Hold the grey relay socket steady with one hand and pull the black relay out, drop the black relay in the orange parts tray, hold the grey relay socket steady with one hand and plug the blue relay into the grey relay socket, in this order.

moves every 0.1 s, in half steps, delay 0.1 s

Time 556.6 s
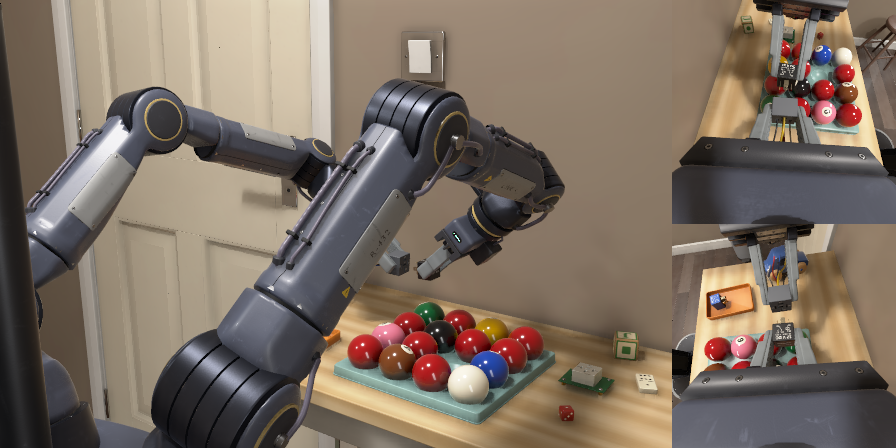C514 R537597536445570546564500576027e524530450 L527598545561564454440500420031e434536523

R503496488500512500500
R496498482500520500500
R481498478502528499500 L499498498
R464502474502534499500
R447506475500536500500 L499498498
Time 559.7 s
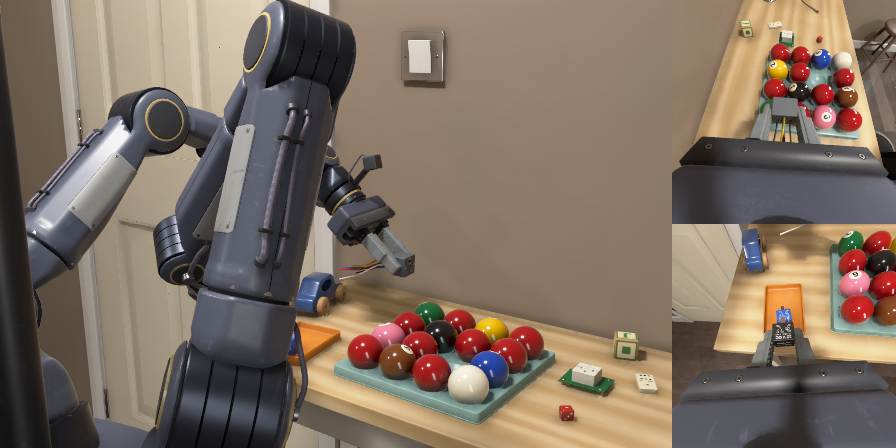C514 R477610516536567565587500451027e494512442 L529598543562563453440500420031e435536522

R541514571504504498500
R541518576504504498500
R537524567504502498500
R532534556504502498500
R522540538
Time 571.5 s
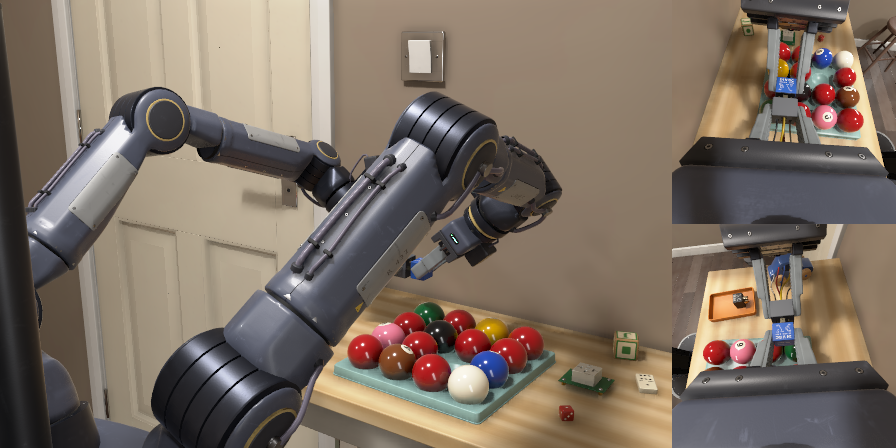C514 R535598538441567545560500580027e530534448 L529599543562564454441500420031e435536522

R475498513502498504500 L514496483498500495500
R473496512 L516496482498500495500
R474496512 L512494483
R477496508501498502500 L510494484
R479496507499504498500
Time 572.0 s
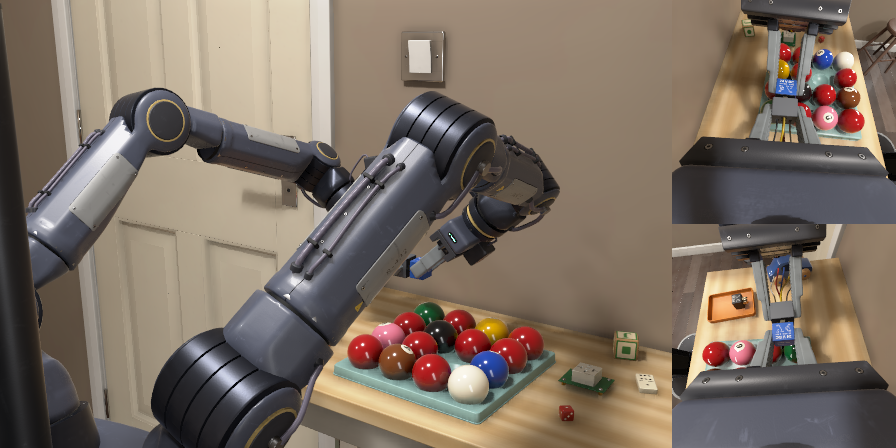C514 R535598539442568545561500579027e530534448 L529599543563563454441500419031e435536522

R479496507498508495500
R480498509501500502500
R480500509507490510500
R481502511510484513500
R480500509510486513500
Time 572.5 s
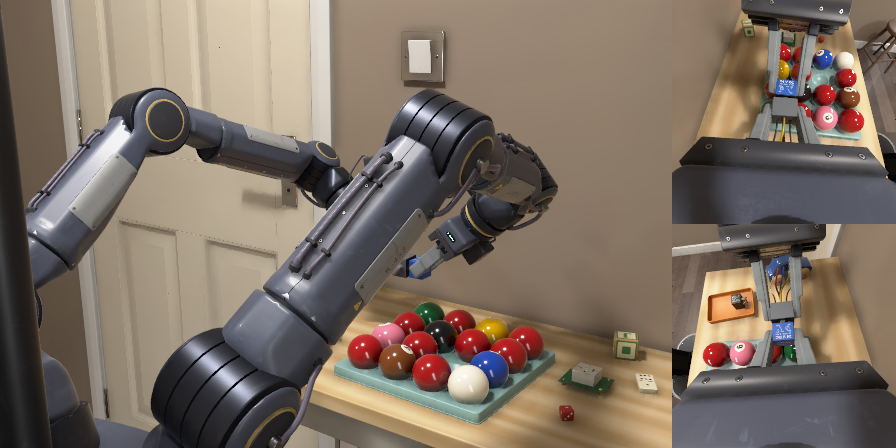C514 R535598539440567545560500580027e530535449 L529599543563563454441500419031e435536522

R478498510504494505500 L510496484
R479496507497506497500
R477494508494512492500
R479496507495510494500 L510496484499502498500
R480498509500502500500
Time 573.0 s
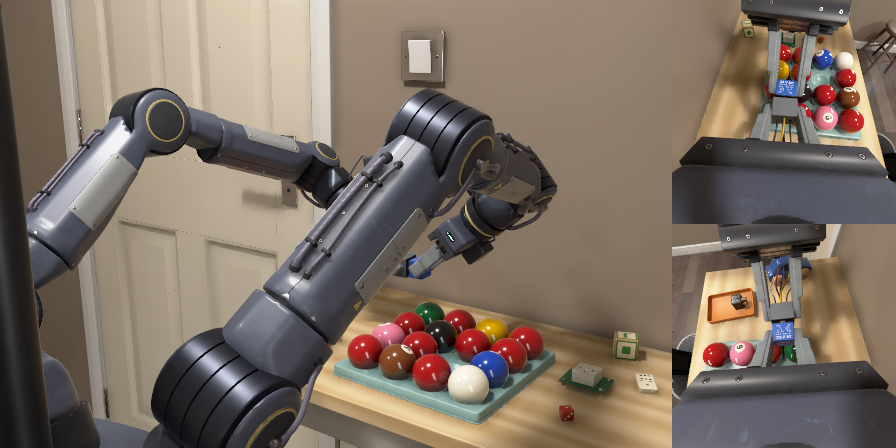C514 R534598539444569545563500578027e529534448 L529598543563563454440500420031e435537523

R480500509506492508500
R481500511510486513500
R480498509510484513500
R480498509503494507500
R479496507497504499500
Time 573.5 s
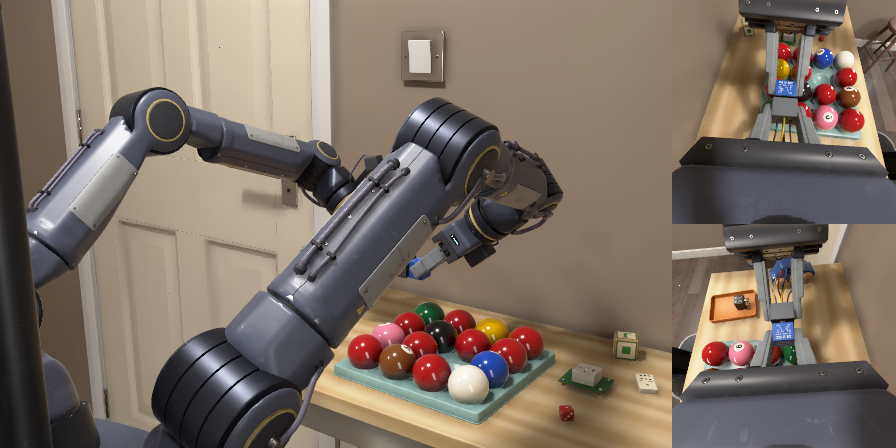C514 R534598539438565544558500582027e531536449 L529599543562564454441500419031e435536522

R479496507494512492500
R479496507494512492500
R479498507500502500500
R480500509506492508500
R481500511510484513500
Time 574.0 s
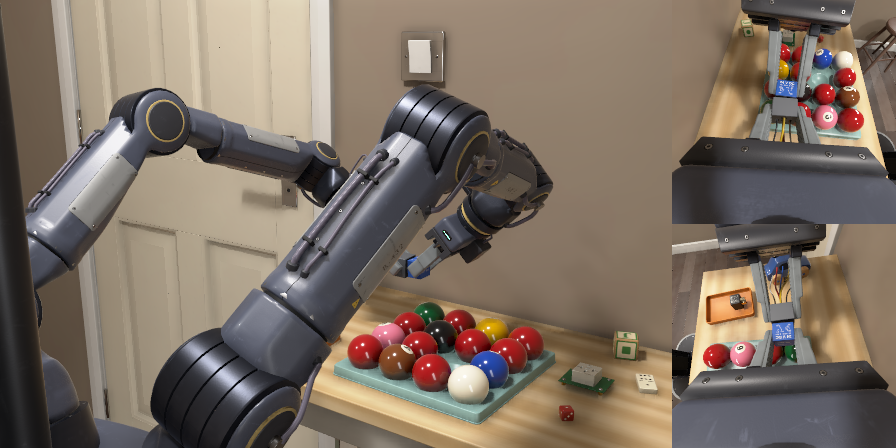C514 R534598539444569545563500578027e528532448 L529599543562563454440500420031e435537523

R481498511510484513500
R480498509505494506500
R479496507497506499500
R478494505494512492500
R479496507494512492500
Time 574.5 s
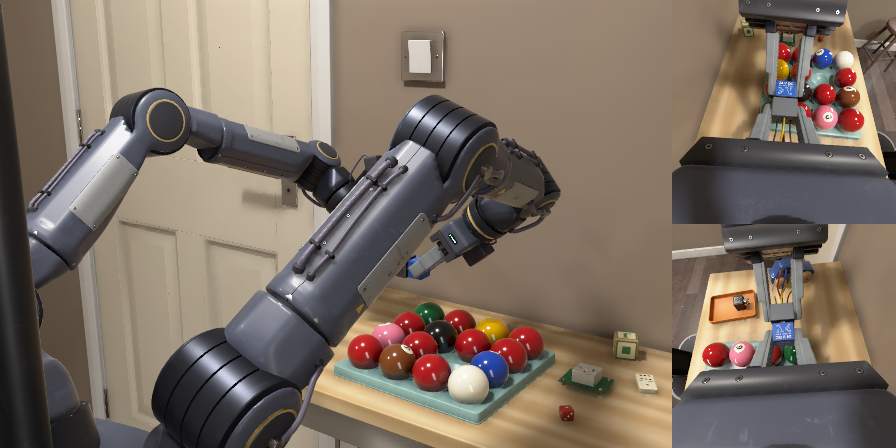C514 R534598539441567545560500580027e530535449 L529599543562563454440500420031e435536522

R480498509500502500500
R481500511506490508500
R481500511510484513500
R480498509511484515500
R480498509
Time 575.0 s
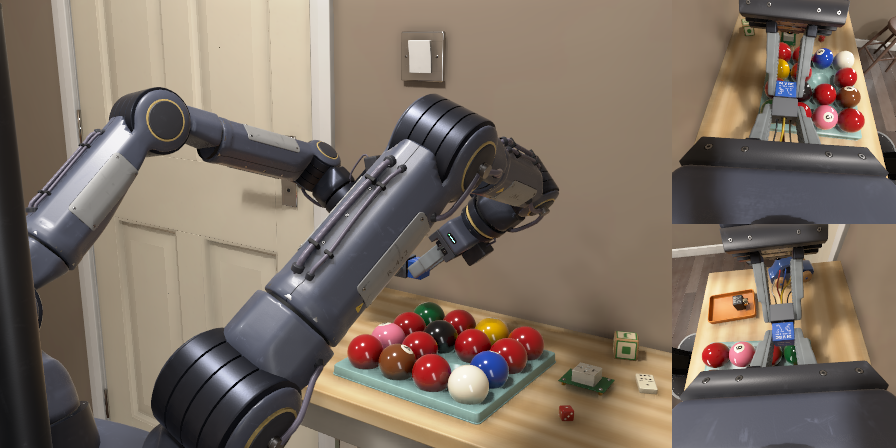C514 R534598540438565544558500582027e531536450 L529599543562564454441500419031e435536522

R480498509505494506500
hold
R479496507
R479496507502498504500
R479496507499504498500
R479496507495508494500
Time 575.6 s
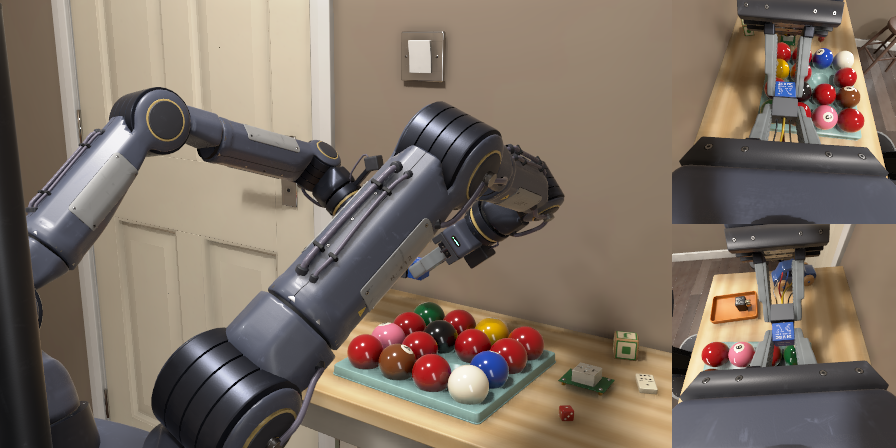C514 R534598540437564544557500582027e532537450 L529599543562564454441500420031e435536522

R479496507494512492500
R479496507495512494500
R481498506500502500500
R482500508506492508500
R481500511508484514500
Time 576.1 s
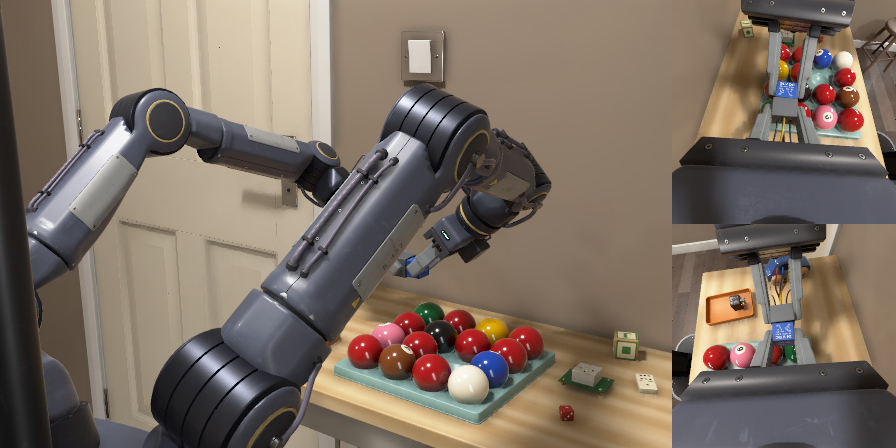C514 R534598539444569545563500578027e529533448 L529599543562563454440500420031e435536522

R481498511510484513500
R480498509504494505500
R479496507498506496500
R478494505494512492500
R479496507495512494500
